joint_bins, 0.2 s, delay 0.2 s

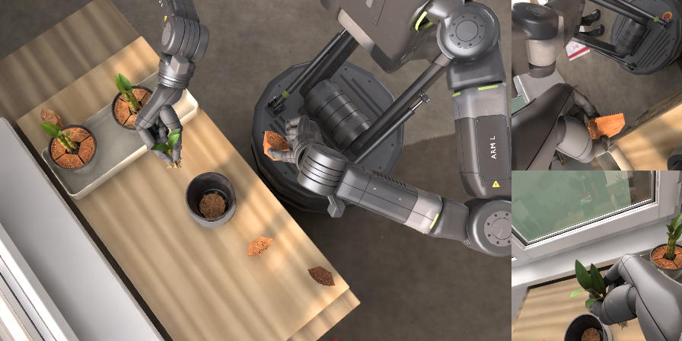R joints 56 26 -54 110 29 -67 108, 541 24 225, 21 78 -59, 94 -33 -10, 0, tips 15 37 124, 17 51 124, 6 44 68, -10 41 60, -21 40 55. L joints 61 58 -64 122 106 -73 -134, 343 117 145, 40 -60 -69, 91 18 37, 16, tips 15 -25 124, 15 -66 125, 7 -45 63, -11 -43 56, -22 -42 51. Torso joints 289. Base. Camera 617 386 1239, -18 -23 -96, -78 62 0

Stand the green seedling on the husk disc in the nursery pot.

126 121 120 119 133 156 114 0 128 128 128 128 128 128 128 128 128 128 128 128 128 128 128 128 128 128 128 128 128 128 1 128 128 128 128 128 128 128 128 128 128 128 128 128 128 128 129 128 128 128
